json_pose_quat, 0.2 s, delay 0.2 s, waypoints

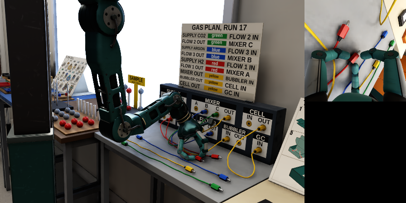R 449 33 11, 14 -60 -79, -76 -57 31, 29, tips 0 -23 136, 20 11 136, -20 12 136. Base. Camera -50 -882 456, 31 93 -22, 95 -31 3
{"arm": {"position": [0.449, 0.033, 0.011], "rotation": [0.263, 0.865, -0.379, 0.195], "gripper": 0.029, "thumb": [0.000, -0.023, 0.136], "index": [0.020, 0.011, 0.136], "middle": [-0.020, 0.012, 0.136]}, "base": [0.000, 0.000, 0.000]}

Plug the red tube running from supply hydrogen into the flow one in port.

{"arm": {"position": [0.449, 0.033, 0.010], "rotation": [0.261, 0.866, -0.378, 0.197], "gripper": 0.014, "thumb": [0.000, -0.016, 0.136], "index": [0.012, 0.006, 0.137], "middle": [-0.013, 0.008, 0.136]}}
